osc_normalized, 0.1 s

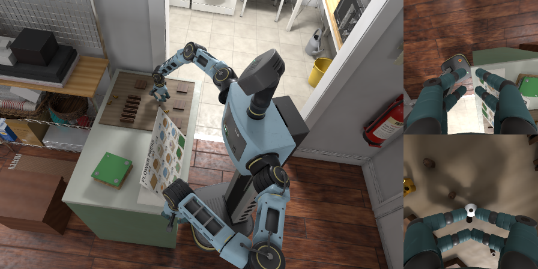R 300 -627 837, 0 0 -100, 62 -79 0, 10, tips 19 -12 109, 19 13 110, -19 6 108, -19 -6 108. L 387 213 1152, -1 0 -100, 87 -50 -1, 15, tips 18 15 131, 19 -16 131, -19 -15 131, -19 16 131. Base. Camera 466 504 2142, -22 -52 -83, -96 27 9

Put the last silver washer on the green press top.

[0.094, 0.049, 0.115, -0.002, -0.001, 0.046, 1.00, 0.000, 0.000, 0.000, 0.000, 0.000, 0.000, 0.000, 0.000, 0.000, 0.000, 0.000, 0.000, 0.000, 0.000, 0.000, 0.000, 0.000, 0.000, 0.73, 0.000, 0.000, 0.000, 0.000, 0.000, 0.000, 0.000, 0.000, 0.000, 0.000, 0.000, 0.000, 0.000, 0.000, 0.000]
